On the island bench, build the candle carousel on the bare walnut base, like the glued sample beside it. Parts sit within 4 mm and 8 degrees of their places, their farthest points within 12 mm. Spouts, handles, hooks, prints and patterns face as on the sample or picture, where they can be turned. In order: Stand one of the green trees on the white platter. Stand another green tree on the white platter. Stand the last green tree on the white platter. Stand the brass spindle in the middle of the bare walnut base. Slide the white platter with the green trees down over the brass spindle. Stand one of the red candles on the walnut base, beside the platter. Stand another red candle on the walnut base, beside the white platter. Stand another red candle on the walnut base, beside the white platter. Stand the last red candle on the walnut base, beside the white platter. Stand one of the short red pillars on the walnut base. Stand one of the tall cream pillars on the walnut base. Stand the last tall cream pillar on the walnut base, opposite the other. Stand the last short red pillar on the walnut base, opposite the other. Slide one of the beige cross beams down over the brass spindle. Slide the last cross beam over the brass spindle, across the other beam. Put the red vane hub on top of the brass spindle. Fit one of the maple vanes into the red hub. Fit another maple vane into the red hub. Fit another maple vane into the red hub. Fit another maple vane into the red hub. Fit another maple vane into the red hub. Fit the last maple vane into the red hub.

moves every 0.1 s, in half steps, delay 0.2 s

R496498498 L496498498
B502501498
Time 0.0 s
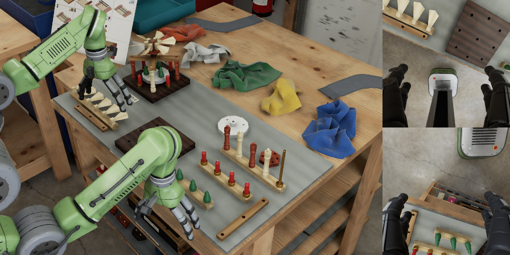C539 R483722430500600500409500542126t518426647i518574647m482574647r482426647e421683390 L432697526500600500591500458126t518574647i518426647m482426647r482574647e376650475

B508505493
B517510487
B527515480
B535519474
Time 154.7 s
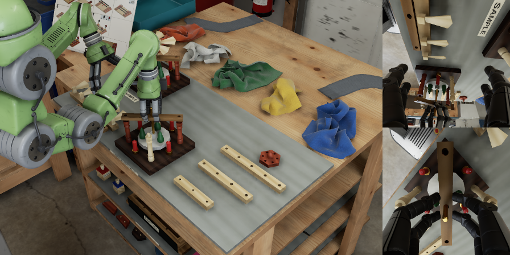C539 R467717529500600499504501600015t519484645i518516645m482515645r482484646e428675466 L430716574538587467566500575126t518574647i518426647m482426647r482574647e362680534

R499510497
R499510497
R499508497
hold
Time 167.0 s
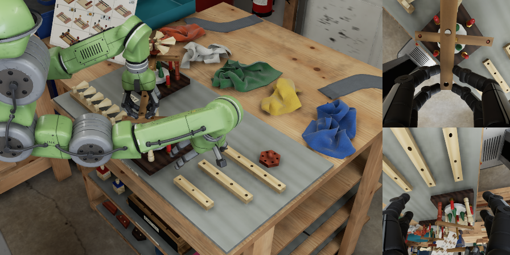C539 R502713483476586544412500452125t518429647i518571647m482571647r482429647e441667445 L464700511499600501600501497015t518516645i518485645m482484645r482516645e389658512

L498518499
hold
hold
hold
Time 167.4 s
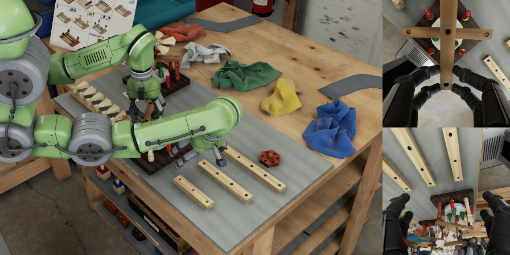C539 R502713484476586544412500452125t518429647i518571647m482571647r482429647e441667445 L465704509500600500600500495015t518516645i518485645m482484645r482516645e390661511

hold
hold
R496498500 L497498503
hold
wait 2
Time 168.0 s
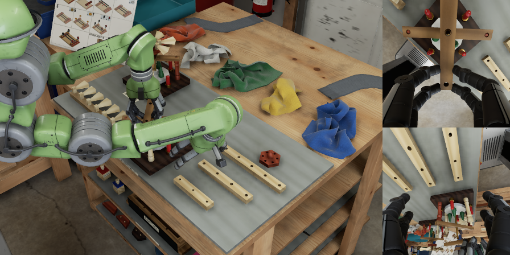C539 R502713484476586544412500452125t518429647i518571647m482571647r482429647e441667445 L465704510500600500600500496015t518516645i518485645m482484645r482516645e390661512

R497498501
L498502499503500499500
hold
L497504501
L497506501501500498500
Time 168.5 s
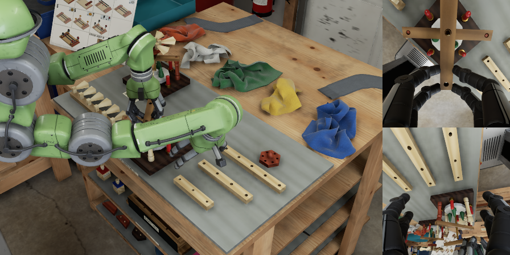C539 R502713484476586544412500452125t518429647i518571647m482571647r482429647e441667445 L465704510500600501600500496015t518516645i518485645m482484645r482516645e390661511

L496510500
L496508500
L497508501
L497508501
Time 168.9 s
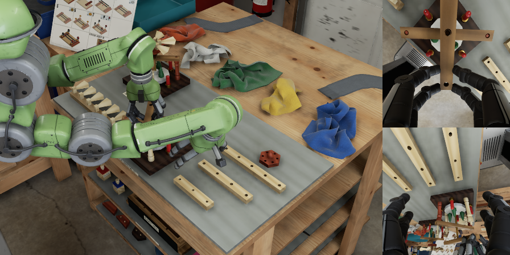C539 R502713484476586544412500452125t518429647i518571647m482571647r482429647e441667445 L465706510501600501600499496015t518516645i518485645m482484645r482516645e389663511

L497510501
L496510500
L496510500
L498508499
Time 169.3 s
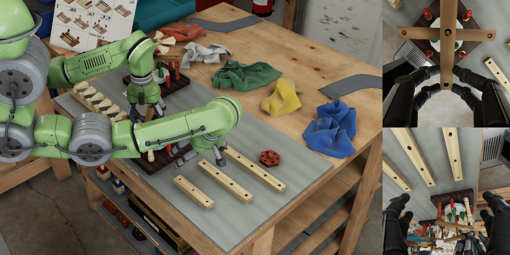C539 R502713484476586544412500452125t518429647i518571647m482571647r482429647e441667445 L465709510501600501600499496015t518516645i518485645m482484645r482516645e389664511

L498508499
L497508501
L496510500t500476488i500533482m500533483
L496510500
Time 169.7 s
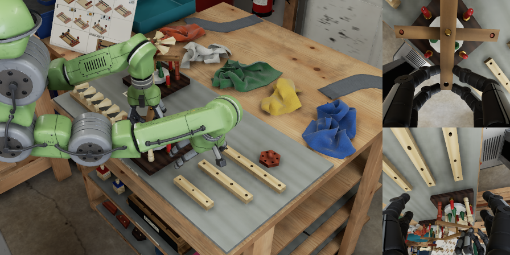C539 R502713484476586544412500452125t518429647i518571647m482571647r482429647e441667445 L465710510501600501600499496015t518516645i518485645m482484645r482516645e389665511

hold
L497500501
hold
hold
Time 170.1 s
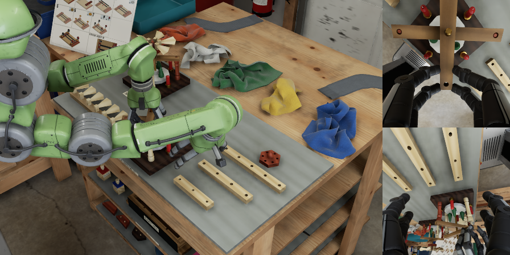C539 R502713484476586544412500452125t518429647i518571647m482571647r482429647e441667445 L465712510501600501600499496015t518516645i518484645m482484645r482516645e389666511

hold
L496502500
L496504500499502502500
L497506501
L498508499
L496510498
L496508498
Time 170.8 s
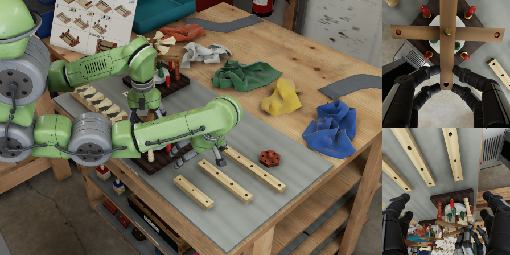C539 R502713484476586544412500452125t518429647i518571647m482571647r482429647e441667445 L465713510500600501600500495015t518516645i518484645m482484645r482516645e389666512

L496510500
L497512501
L497512501
L497510501
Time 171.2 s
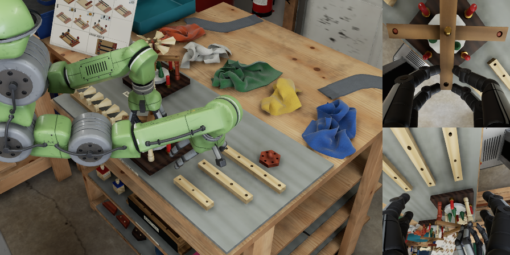C539 R502713484476586544412500452125t518429647i518571647m482571647r482429647e441667445 L465715510500600501600500495015t518516645i518484645m482484645r482516645e389667511

hold
L496506500
hold
hold
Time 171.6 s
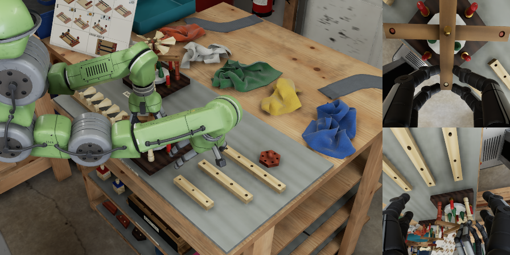C539 R502713484476586544412500452125t518429647i518571647m482571647r482429647e441667445 L465716510501600501600499495015t518516645i518484645m482484645r482516645e389668512

R510484507500514500500t500505500i500494500m500495500r500505500 L496504500t500488495i500518493m500518493r500482493
R525472513500530500500t500511500i500489500m500489500r500511500 L496502500t500501500i500501500m500501500r500499500
R545472522500556500500t500511500i500488500m500488500r500511500 L496500500i500499500m500499500r500501500
R561480531501576498500t500509500i500489500m500489500r500511500 Lt500501500i500499500m500499500r500501500
R571488538503586499500t500505500i500489500m500489500r500511500 Lt500501500i500498500m500498500r500501500
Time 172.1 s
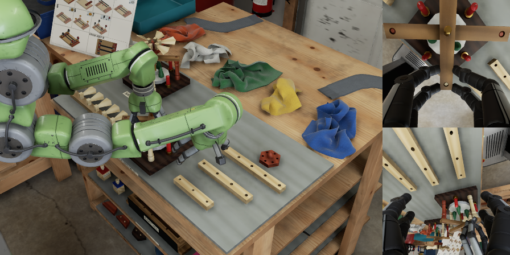C539 R506710486482587547406500465110t518437647i518563647m482563647r482437647e442669445 L465716510500600501600500495018t518517645i518483646m482483646r482517646e389668512

R578494541503588499500t500504500i500488500m500489500r500511500 L496500500501500498500t500502500i500498500m500498500r500502500
R581500544503590499500t500505500i500489500m500489500r500511500 L496494500t500507500i500493500m500493500r500506500
R581504544502590496500t500507500i500488500m500489500r500511500 L498488499t500507501m500493501r500507501
R581510544502590496500t500508500i500488500m500488500r500511500 L498480499t500505501i500494501
